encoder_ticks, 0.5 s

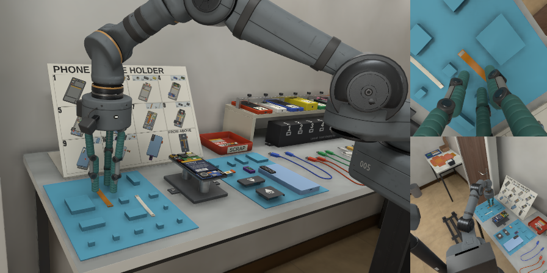R joints 3 36 60 66 -17 63 19, 592 -303 33, 1 0 -100, 97 26 1, 29. Torso joints 746. Base. Camera 647 439 390, -34 -89 -30, -94 32 10
2077,2455,2727,2797,1855,2768,2267,29,746,0,0,2048

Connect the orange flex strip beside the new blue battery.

2079,2452,2744,2790,1858,2756,2266,29,746,0,0,2048
